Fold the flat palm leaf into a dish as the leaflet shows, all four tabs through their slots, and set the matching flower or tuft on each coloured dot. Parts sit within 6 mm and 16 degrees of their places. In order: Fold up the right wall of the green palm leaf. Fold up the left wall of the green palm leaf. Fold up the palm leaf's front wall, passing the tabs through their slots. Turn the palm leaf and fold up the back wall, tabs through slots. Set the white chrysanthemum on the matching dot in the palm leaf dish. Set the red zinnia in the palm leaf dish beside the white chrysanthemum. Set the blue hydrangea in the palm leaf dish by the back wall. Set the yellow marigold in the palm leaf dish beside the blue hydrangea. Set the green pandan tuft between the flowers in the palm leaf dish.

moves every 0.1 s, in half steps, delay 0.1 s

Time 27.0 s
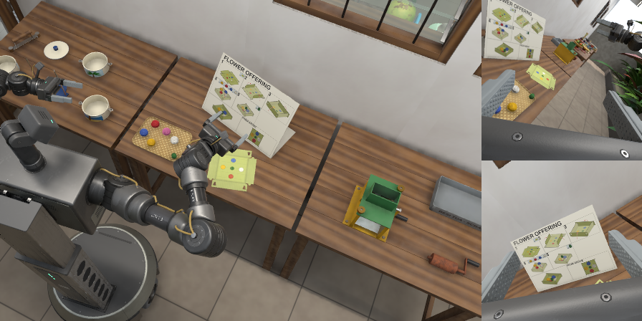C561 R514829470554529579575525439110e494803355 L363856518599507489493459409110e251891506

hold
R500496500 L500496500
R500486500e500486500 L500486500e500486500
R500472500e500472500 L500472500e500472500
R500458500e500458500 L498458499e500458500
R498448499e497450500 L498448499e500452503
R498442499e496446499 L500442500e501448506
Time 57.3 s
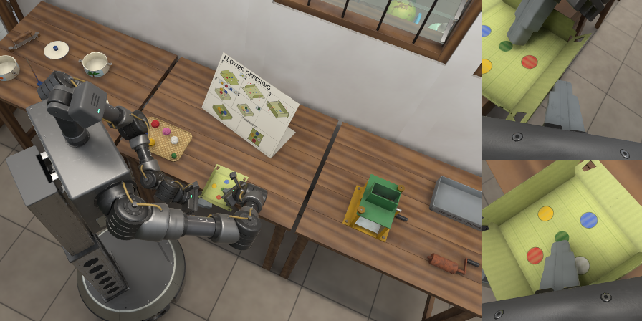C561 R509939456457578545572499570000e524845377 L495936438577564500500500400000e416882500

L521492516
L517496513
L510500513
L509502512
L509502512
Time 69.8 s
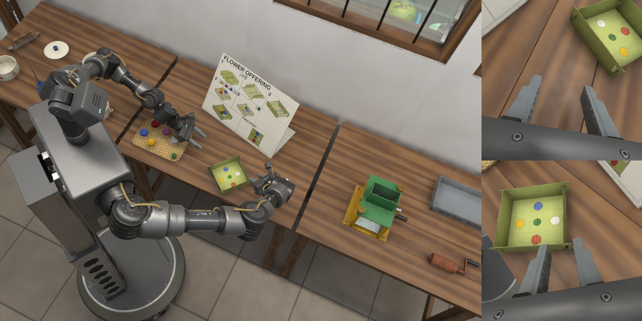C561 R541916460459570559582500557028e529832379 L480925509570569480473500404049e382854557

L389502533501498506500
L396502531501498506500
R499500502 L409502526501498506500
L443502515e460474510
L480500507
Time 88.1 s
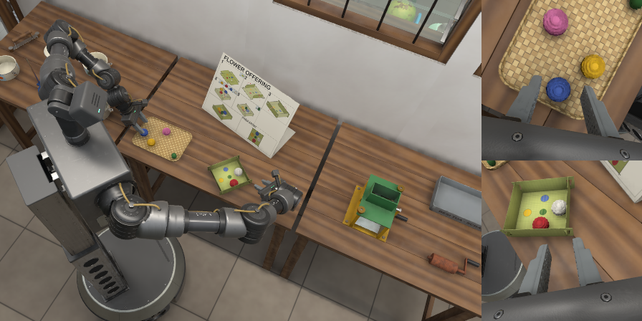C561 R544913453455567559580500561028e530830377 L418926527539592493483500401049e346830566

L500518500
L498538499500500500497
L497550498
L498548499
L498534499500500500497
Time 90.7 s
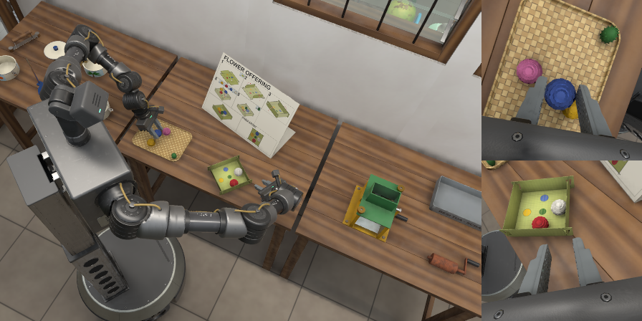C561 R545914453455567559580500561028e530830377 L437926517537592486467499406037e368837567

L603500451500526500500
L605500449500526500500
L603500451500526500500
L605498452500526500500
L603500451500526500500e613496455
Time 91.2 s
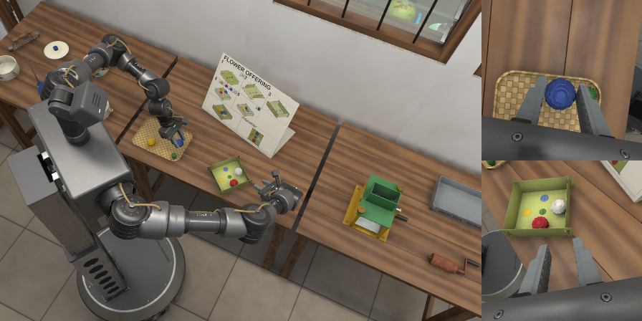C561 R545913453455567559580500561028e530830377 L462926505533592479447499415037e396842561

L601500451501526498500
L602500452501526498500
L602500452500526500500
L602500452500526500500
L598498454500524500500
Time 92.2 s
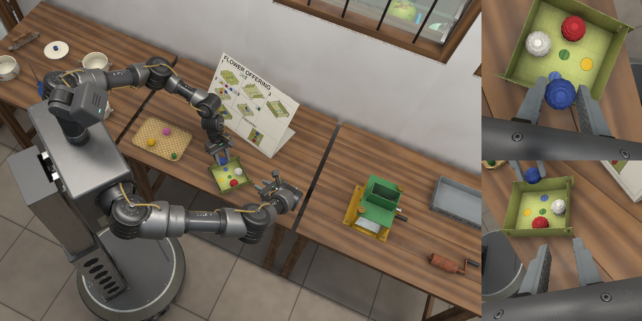C561 R545914453455567559580500561028e530830377 L509926483522592467417500444037e442838529

hold
hold
L499500502
L501512498
L501532498500498500500
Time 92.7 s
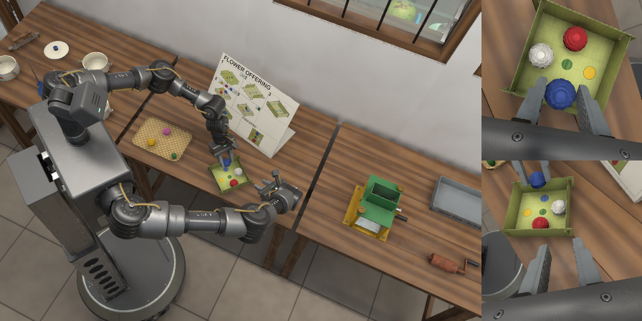C561 R544913453455567559579500561028e530830377 L511926483521592467416500446037e444837526

L500548497
L498552499500498500500
L498544499
L499528502501498498500
L500514500501498498506
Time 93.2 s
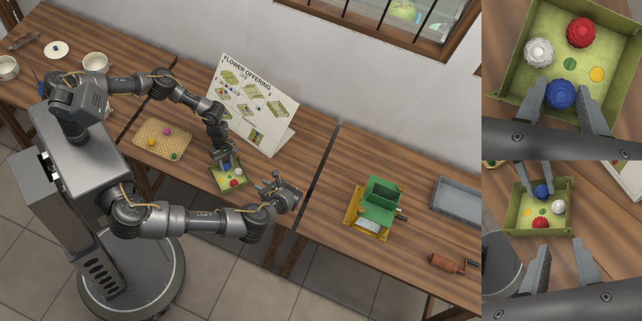C561 R544913453455567559580500561028e530830377 L511936482521592467417499445037e444842521

hold
L500502500500500500500
hold
hold
hold
L500468500
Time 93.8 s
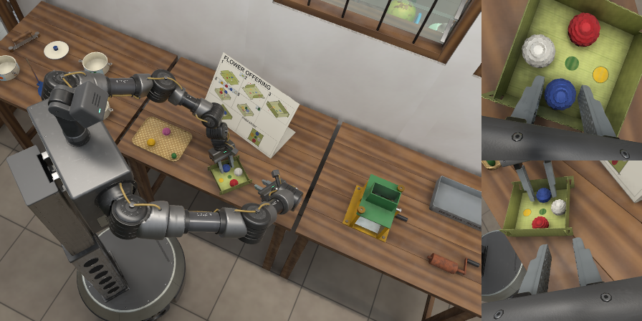C561 R545913453455567559580500561028e530830377 L511938482522592468417500444043e444843520

L493440502500498500506
L465432513500490500500
L428452525500480500500
L400474539500472500500
L387490542499470502500
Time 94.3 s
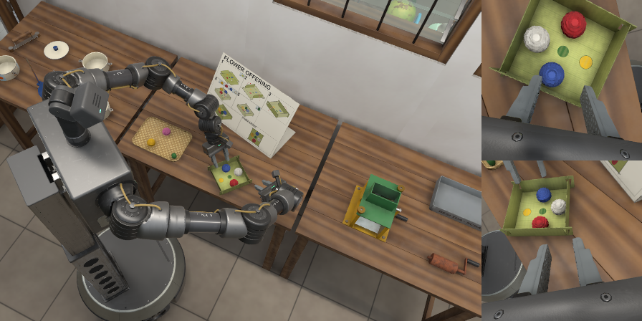C561 R545914453455567559579500561028e530830377 L503926485525592470422500437049e438839532

L383500544499468502500
L384502539499468502500
L383502541500468500500
L384502539500470500500
L384502542500468500500
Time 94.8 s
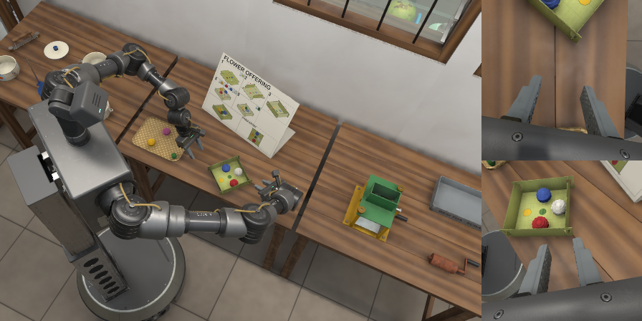C561 R545914453455567559579500561028e530830377 L473926496532592478444500417049e408843555

L383502544499468502500
L381502543499468502500
L381500543500468500500
L386500541500470500500
L388500540500470500500
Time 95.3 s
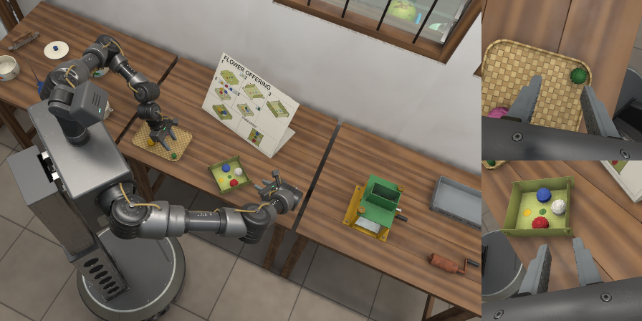C561 R545914453455567559579500561028e530830377 L447926506537592486465500406049e386844562

L398502538500472500500
L412502533500476500500
L444500520500484500500
hold
hold
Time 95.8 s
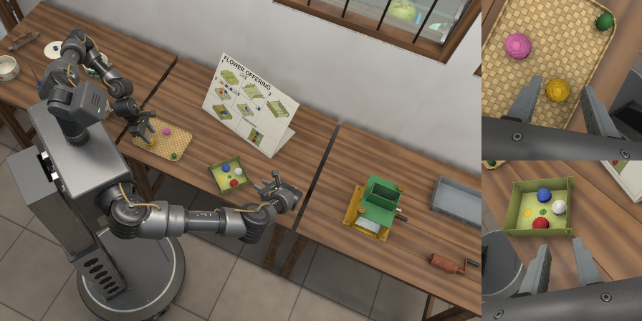C561 R544913453455567559579500561028e530830377 L427926513539592493484500401049e360840565

hold
hold
L499520502
L497538500500500500497
L497550500
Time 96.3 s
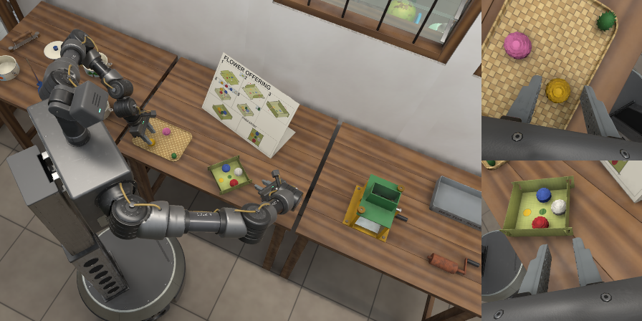C561 R544913453455567559580500561028e530830377 L427928513538592494484500401049e360840564

L500548500e505520491
L500534500500500500497e503514492
L500518500e501508496
L498506499e498504499
hold
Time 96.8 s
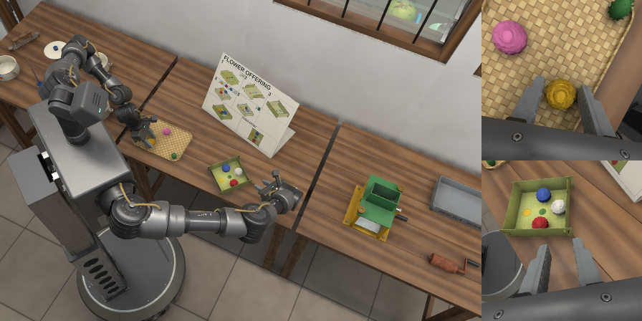C561 R545913453455567559580500561028e530830377 L427937513538592494484500401043e359845562

L500500500
L500500500500500500497
L500500500500500500496
hold
L500500500500500500497
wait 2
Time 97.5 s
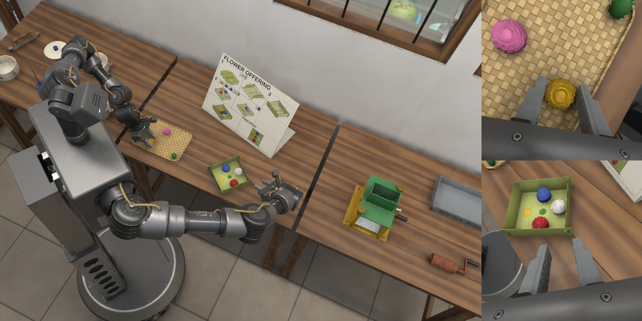C561 R544913453455567559580500561028e530830377 L427937513538592494484500401037e360845562

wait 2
L501470498
L508442496
L540434480500496500500
L572452462500490500500
L599474447500486500500
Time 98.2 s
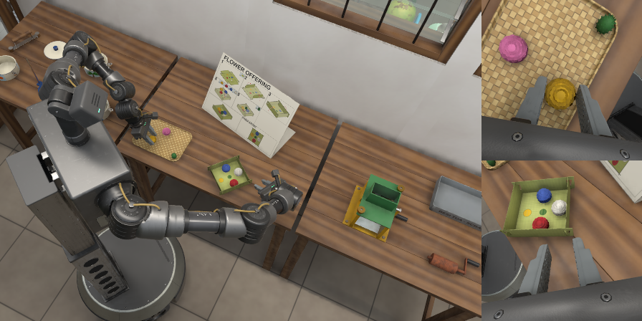C561 R544913453455567559579500561028e530830377 L431928511539592494485500401037e362842564

L609490443500486500500
L614500441502486501500
L611500441502484501500
L608500442500484500500e646510438
L608500442500484500500
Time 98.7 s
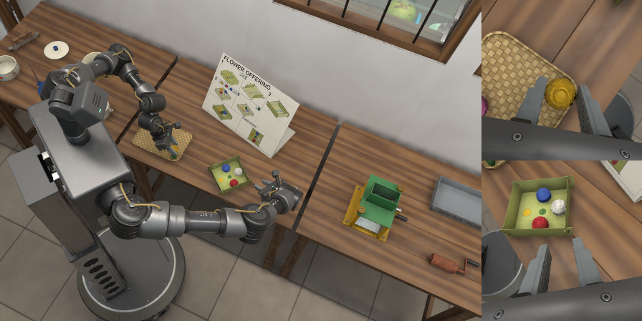C561 R545914453455567559580500561028e530830377 L457926498539592499497500400037e398849556

L609500440500484500500
L609500440500484500500
L608500442500486500500
L608500442500486500500
L605498442500486500500
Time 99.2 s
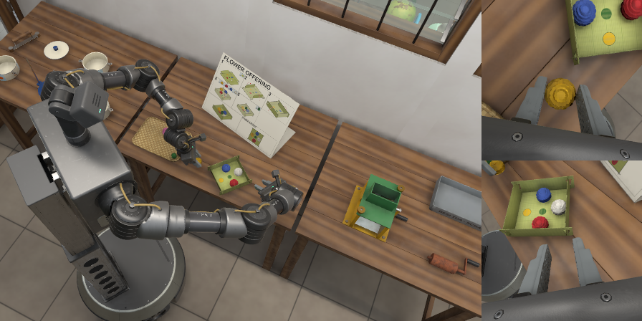C561 R545914453455567559580500561028e530830377 L483926483539592504510500401037e426850538

L603498445500486500500
L596498448500486500500
L581500457501488498500
L552500472
hold
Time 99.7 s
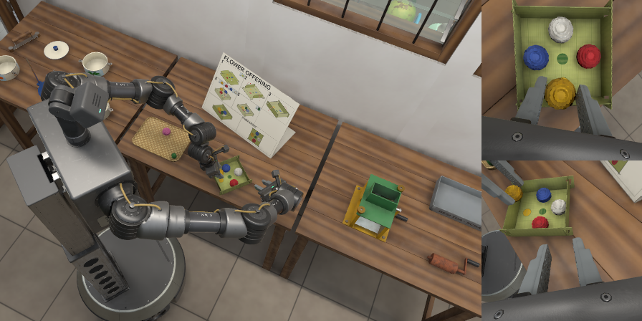C561 R545914453455567559580500561028e530830377 L507926470538592508521500402037e444848514

hold
hold
hold
hold
L500522500
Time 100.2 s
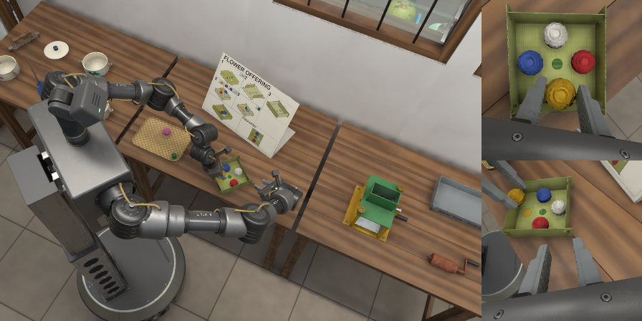C561 R544913453455567559579500561028e530830377 L507926470538592508521500402037e445848514

L500542500500498500500
L497554500
L500550500
L500536500
L500522500500500500506
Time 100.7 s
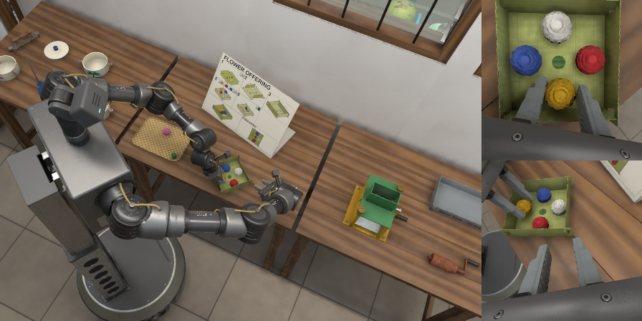C561 R544913453455567559580500561028e530830377 L507936470538592509522500402037e443852512

hold
hold
hold
hold
hold
L500472500
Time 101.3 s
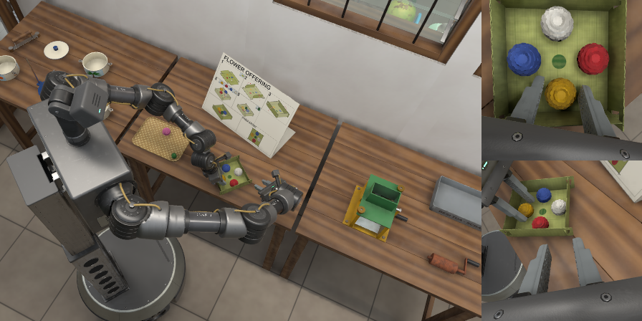C561 R544913453455567559580500561028e530830377 L507938470538592509522500402043e443853511

L494446501498500499497
L473434512499506494500
L444448527500512490497
L420470542501516486500
L408488548501518483500
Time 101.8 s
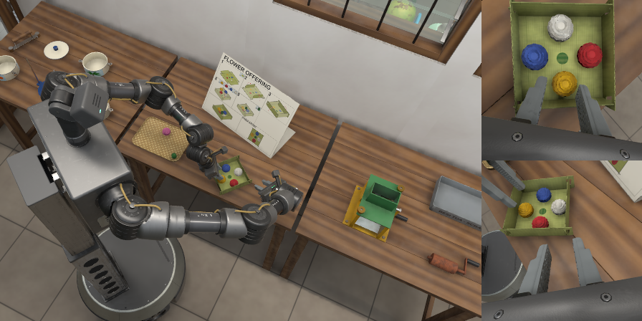C561 R545914453455567559579500561028e530830377 L503927472541591507518499402037e440850520

L398498550501522483500
L397498549500522480500
L396500546500522480500
L396500546499520482500
L396498546499520482500
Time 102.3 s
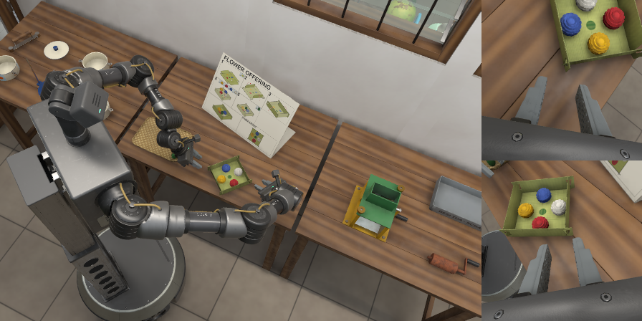C561 R545914453455567559579500561028e530830377 L480925484555583500502498400037e417850545

L398498548499522482500
L407498545502520481500
L421498540501518483500
L450498525501510488500
L479500511
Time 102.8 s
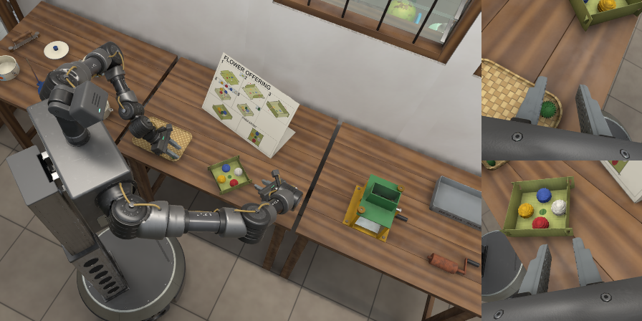C561 R544913453455567559579500561028e530830377 L457925495565575490485499401037e385849559

hold
hold
hold
L499520502e504506495
L498538503500500500497e506514489
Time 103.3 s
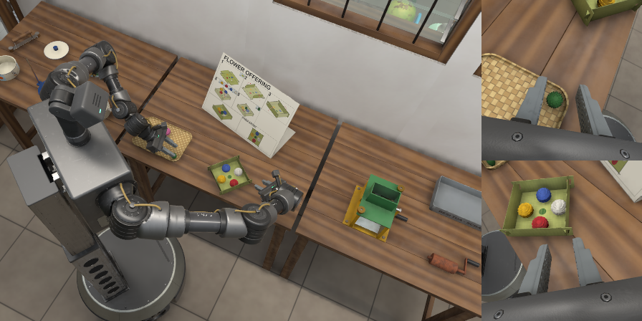C561 R545914453455567559580500561028e530830377 L454925496567574489484500401037e380849560

L498550503e504522485
L499546502e503522487
L497534500e500516490
L500520500e502510494
L500506500498500499496e500504497
